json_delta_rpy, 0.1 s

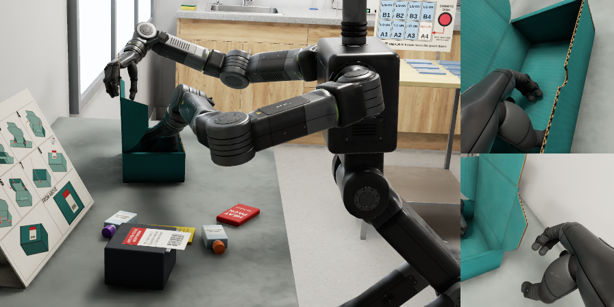R 634 -238 1000, -8 42 -90, 64 72 28, 52, tips 15 13 124, 24 81 125, 7 80 126, -10 40 66, -21 39 59. L 498 7 870, -1 1 -100, -79 61 1, 53, tips 15 -13 124, 24 -81 125, 6 -81 125, -10 -40 66, -21 -39 60. Base. Camera 332 1827 1490, -1 -95 -30, -100 -1 4

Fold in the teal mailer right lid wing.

{"right": {"grip": 0.55}, "left": {"position": {"x": 0.1, "y": 0.1, "z": -3.7}, "grip": 0.55}}
